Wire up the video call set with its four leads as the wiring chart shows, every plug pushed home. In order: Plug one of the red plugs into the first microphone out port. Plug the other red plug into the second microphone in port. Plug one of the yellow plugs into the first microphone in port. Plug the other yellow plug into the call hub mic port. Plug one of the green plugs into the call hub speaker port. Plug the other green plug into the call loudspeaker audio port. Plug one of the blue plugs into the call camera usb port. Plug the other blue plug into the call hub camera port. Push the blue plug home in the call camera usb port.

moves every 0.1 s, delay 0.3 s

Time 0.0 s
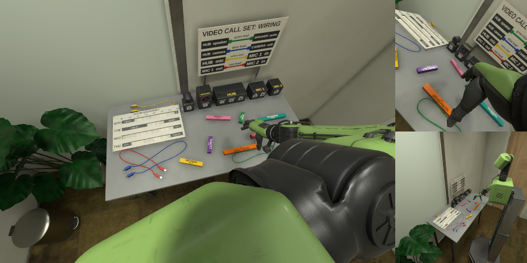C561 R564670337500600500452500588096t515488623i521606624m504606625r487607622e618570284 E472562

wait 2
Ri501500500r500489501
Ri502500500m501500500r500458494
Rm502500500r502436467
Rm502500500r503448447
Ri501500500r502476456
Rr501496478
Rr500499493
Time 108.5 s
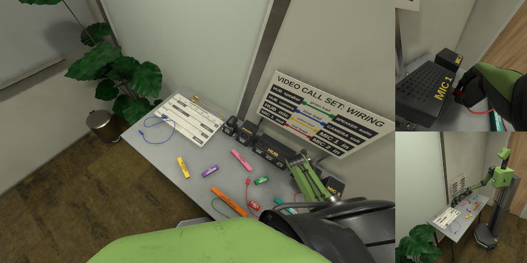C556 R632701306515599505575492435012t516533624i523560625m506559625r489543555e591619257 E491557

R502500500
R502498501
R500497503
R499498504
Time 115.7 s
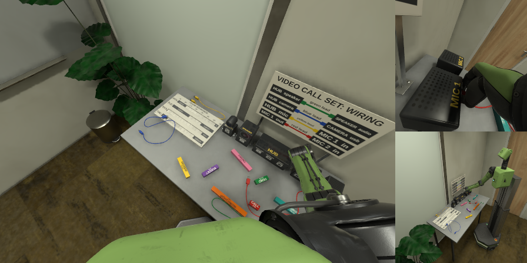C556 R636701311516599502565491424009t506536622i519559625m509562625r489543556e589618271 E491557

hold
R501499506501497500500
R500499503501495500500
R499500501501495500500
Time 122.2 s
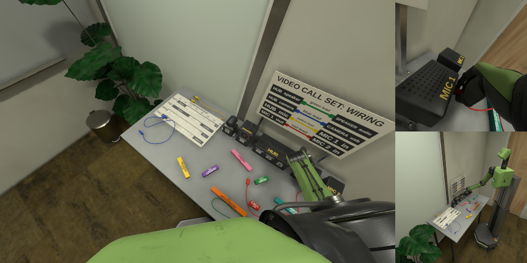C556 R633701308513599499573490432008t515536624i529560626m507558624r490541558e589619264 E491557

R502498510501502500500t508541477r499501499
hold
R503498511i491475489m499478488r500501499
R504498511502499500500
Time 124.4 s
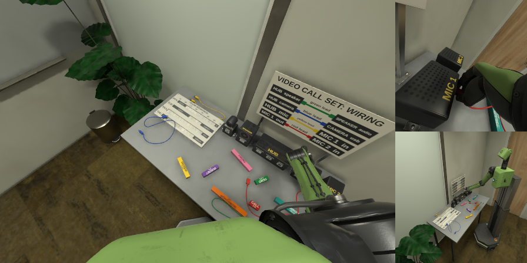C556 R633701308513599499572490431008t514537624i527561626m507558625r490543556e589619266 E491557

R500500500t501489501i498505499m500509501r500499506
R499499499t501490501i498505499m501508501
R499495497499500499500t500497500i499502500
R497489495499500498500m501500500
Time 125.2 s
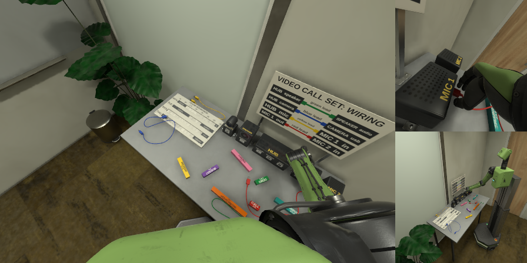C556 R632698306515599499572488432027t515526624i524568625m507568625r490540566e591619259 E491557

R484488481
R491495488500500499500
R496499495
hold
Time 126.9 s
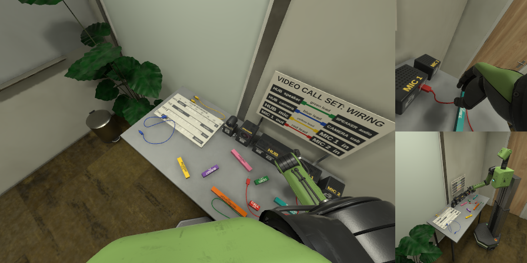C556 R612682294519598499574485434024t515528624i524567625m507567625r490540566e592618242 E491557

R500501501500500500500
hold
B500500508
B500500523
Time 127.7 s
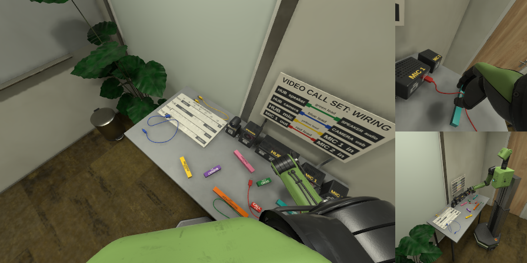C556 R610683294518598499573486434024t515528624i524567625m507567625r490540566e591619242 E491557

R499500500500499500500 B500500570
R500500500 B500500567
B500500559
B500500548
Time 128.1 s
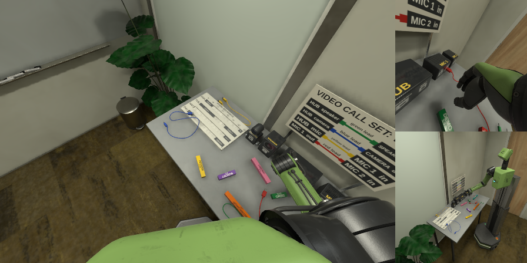C556 R610683294517598499574486434024t515528624i524567625m507567625r490540566e592619239 E491557

R500500499 B500500535
B500500519
hold
R500500498
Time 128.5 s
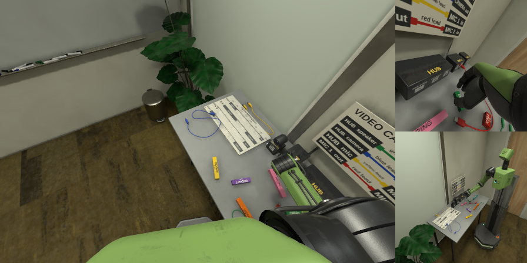C556 R610683294517598499574486434024t515528624i524567625m507567625r490540566e592619241 E491557

hold
hold
R500500501500501500500
hold
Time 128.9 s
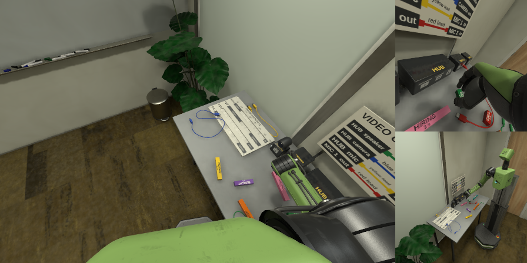C556 R610683293517598499574486434024t515528624i524567625m507567625r490540566e592619241 E491557

hold
hold
R490508489501500502500
R480516479501501504500
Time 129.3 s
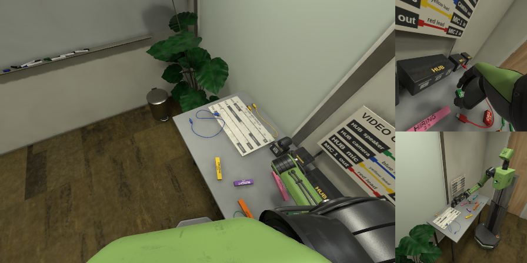C556 R610683293518598499573486434024t515528624i524567625m507567625r490540566e592619241 E491557

R476519474502501505500
R476520475502501506500
R477523477502502506500
R480525480502503505500
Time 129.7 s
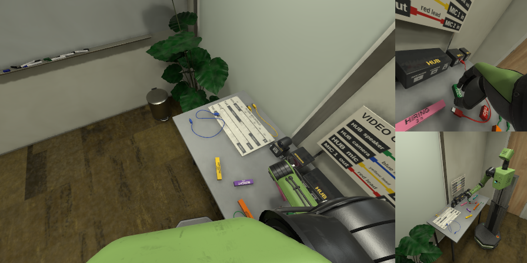C556 R604688286513599500573491433024t515528624i524567625m507567625r490540566e588620235 E491557

R487520486502502504500
R493513493502501503500
R497506497
R498502499
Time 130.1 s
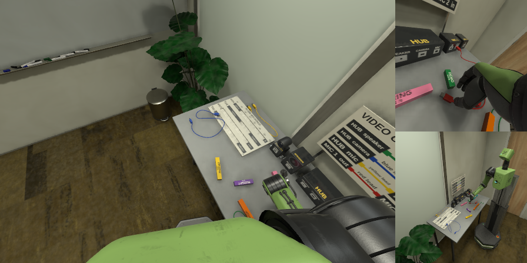C556 R596698278505600503572498430024t515528624i524567625m507567625r490540566e583621227 E491557

hold
hold
hold
hold
hold
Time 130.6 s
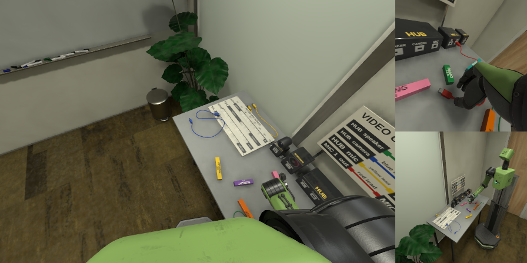C556 R595699277504600504571500430024t515528624i524567625m507567625r490540566e582622227 E491557

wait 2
R506506508
R511513515499499500500
R508515512
R503515504500500501500
R500513500500501501500
R500509499
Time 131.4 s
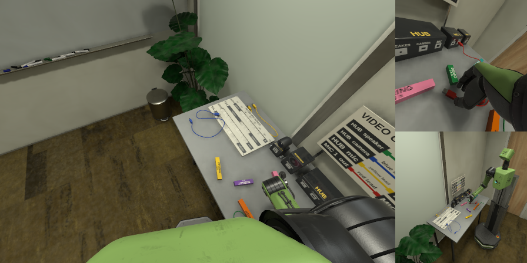C556 R597703281504600503572499431024t515528624i524567625m507567625r490540566e582623232 E491557

R500504500
R500502500500500500500
R500501500
hold
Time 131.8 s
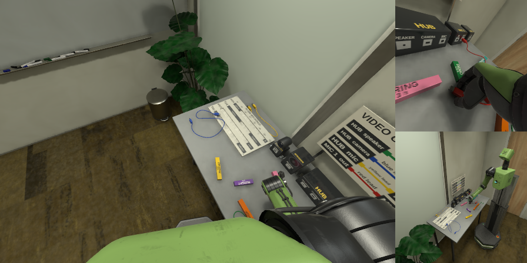C556 R598708281502600503571500430024t515528624i524567625m507566625r490540566e580624234 E491557

Rt500504500i500496500m500496500
Rt500505500i500495500
Rm500495500
Rt500505500i500495500m500495500
Rt500505500i500495500
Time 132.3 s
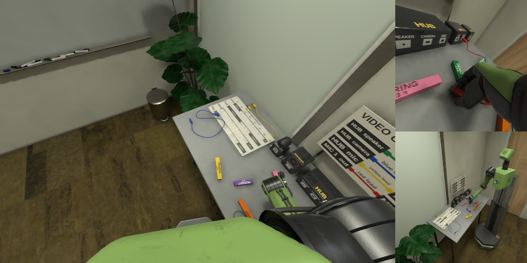C556 R598708281502600503571500430020t515529625i524564625m507564625r490540566e580624234 E491557

Rt500501500i500495500m499500500
Rt500505498i500498499m500498499
Rt501513496i499495498m499495498r500500498
Rt501522492i498492496m500491496r500500497
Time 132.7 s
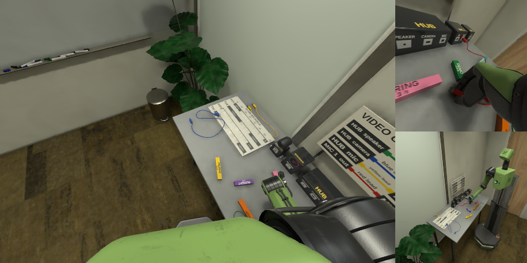C556 R597708282502600503571501430014t516531625i524560626m506561625r490540566e580624234 E491557

Rt502523492i498490496m499490496
Rr500500497
Rr500500497
hold
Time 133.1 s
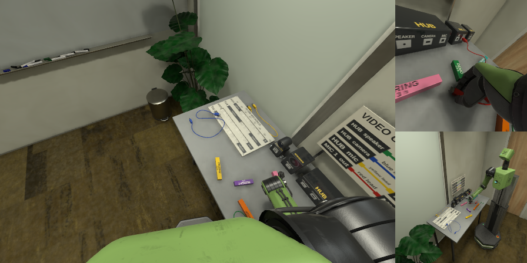C556 R597708281502600503571501430012t515533624i524560625m506560625r490540563e580624234 E491557

Rr500501497
hold
R501500499
R501496499r500501498
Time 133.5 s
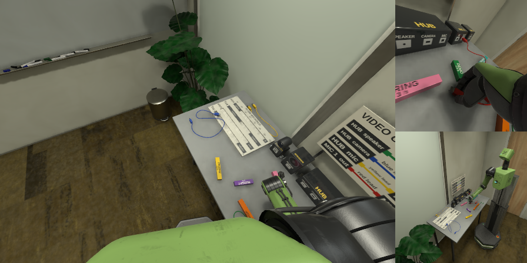C556 R597708282502600503571501430012t515533624i524560625m506560625r490541560e580624234 E491557

R501491499500500499500
R500485500500500498500
R499481500500499498500r500501499
R499484500
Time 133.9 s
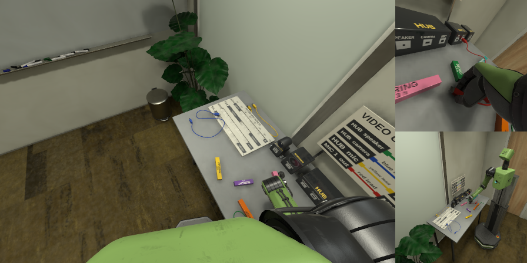C556 R598706281503600503571500430012t515533624i524560625m506560625r490542557e581624233 E491557

R500490500500500499500
R500495501
hold
hold
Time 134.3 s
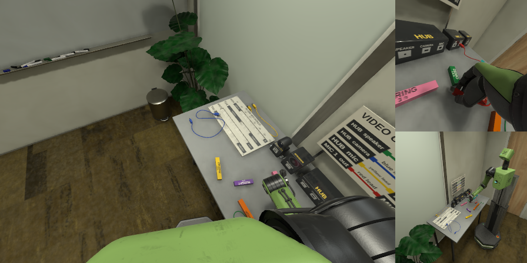C556 R597700281505600503572499431012t515533624i524560625m506560625r490543556e583623231 E491557

hold
R495481493498496500500
R490462487497491501500
R491458487498487501500
R494462491500484502500
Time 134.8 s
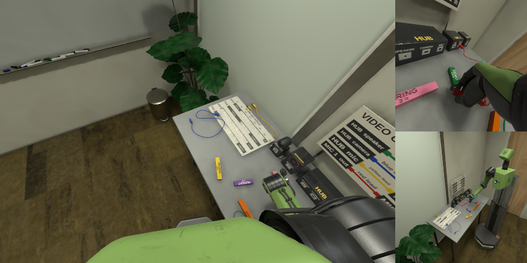C556 R597698281505600503572498431012t515533624i524560625m506560625r490543556e584621229 E491557

R498466496501483502500
R500469500501483501500t501521493
R501471503500483501500
R502471504500482500500
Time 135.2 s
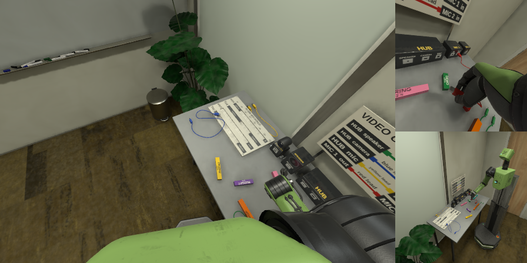C556 R594681277503600502585499447012t515533624i524560625m506560625r490543556e592613221 E491557

R503471506500483499500
R504470509500483497500
R506467514500484496500
R508467517501485494500
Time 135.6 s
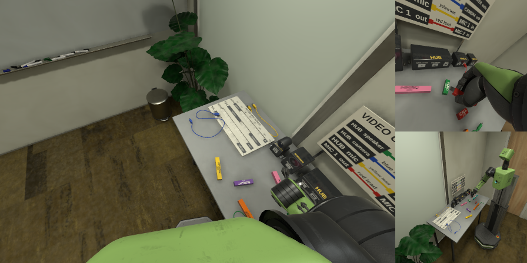C556 R595668278502600504596499471012t515533624i524560625m506560625r490543556e602604219 E491557

R507475513501490495500
R504486508501495497500
R502494503
R501498501500500499500
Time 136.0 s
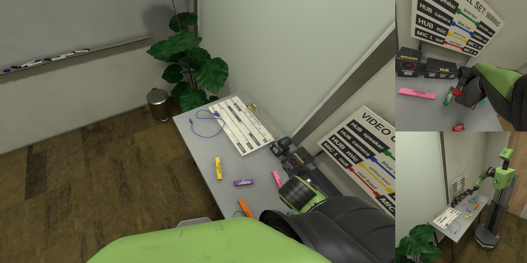C556 R598654284508600505600492494012t515533624i524560625m506560625r490543556e612595225 E491557

R500500500
hold
hold
B500500496
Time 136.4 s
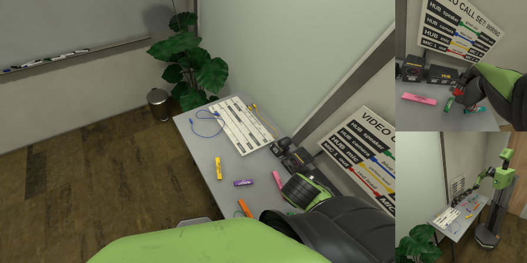C556 R598652285510599506599490497012t515533624i524560625m506560625r490543556e613595226 E491557

B500500486
B500500472
R500500498 B500500458
B500500447
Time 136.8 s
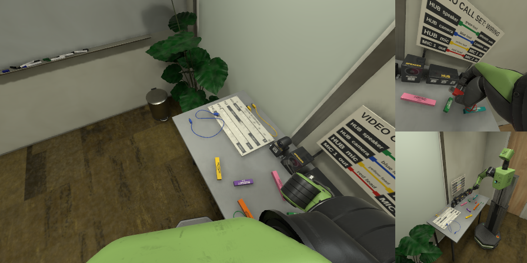C556 R598652285510599506599490496012t515533624i524560625m506560625r490543556e613595226 E491557

B500500439
B500500432
B500500427
B500500424
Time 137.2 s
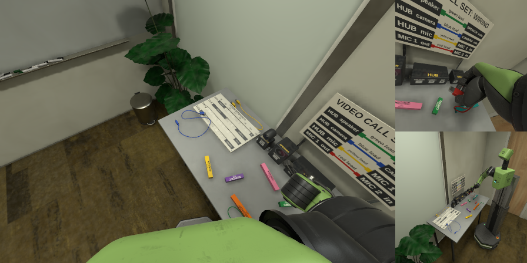C556 R598652285510599506599490496012t515533624i524560625m506560625r490543556e613594226 E491557

B500500424
B500500427
B500500432
B500500439
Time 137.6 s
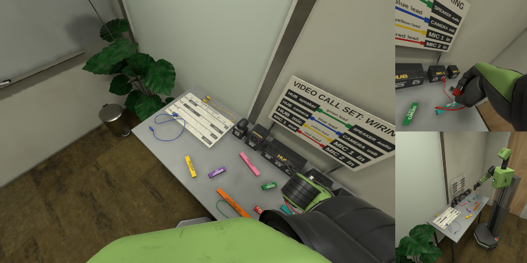C556 R598652285510599506599490496012t515533624i524560625m506560625r490543556e613594226 E491557

B500500448
B500500460
B500500472
B500500485
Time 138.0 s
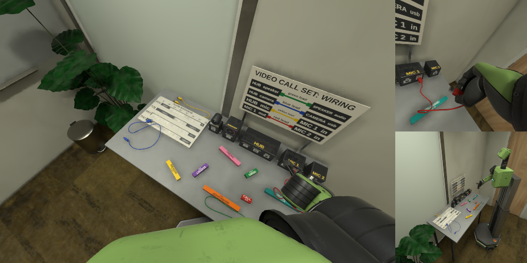C556 R598652285510599506599491496012t515533624i524560625m506560625r490543556e613594226 E491557

R499499502
hold
hold
hold
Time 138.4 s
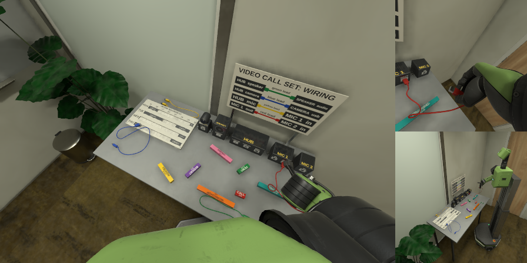C556 R598652285510599506599490497012t515533624i524560625m506560625r490543556e613594226 E491557

R500500499
hold
hold
hold
